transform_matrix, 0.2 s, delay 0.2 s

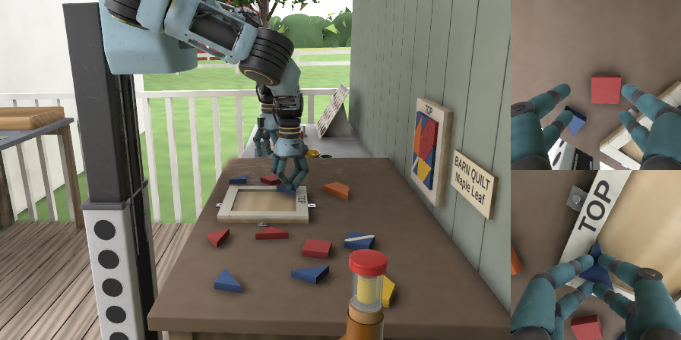R 363 71 47, 0 0 -100, -89 -46 1, 4, tips 19 -10 129, 19 10 130, -19 3 127, -19 -10 129. L 307 238 87, 0 0 -100, 64 -76 0, 58, tips 19 37 131, 19 -37 131, -19 -37 131, -19 37 131. Base. Camera 365 -1114 446, -8 95 -29, 100 7 -3
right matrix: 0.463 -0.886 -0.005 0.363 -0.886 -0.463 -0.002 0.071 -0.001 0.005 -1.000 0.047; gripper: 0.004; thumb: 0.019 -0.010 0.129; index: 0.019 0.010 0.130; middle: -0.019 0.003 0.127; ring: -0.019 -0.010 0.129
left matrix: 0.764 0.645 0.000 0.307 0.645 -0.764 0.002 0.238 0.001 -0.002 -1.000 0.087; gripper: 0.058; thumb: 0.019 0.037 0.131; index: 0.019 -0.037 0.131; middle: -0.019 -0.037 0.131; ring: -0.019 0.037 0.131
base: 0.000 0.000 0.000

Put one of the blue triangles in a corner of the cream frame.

right matrix: 0.464 -0.886 -0.004 0.365 -0.886 -0.464 -0.001 0.073 -0.001 0.004 -1.000 0.040; gripper: 0.000; thumb: 0.018 -0.003 0.126; index: 0.019 -0.003 0.124; middle: -0.019 -0.003 0.124; ring: -0.019 0.001 0.124
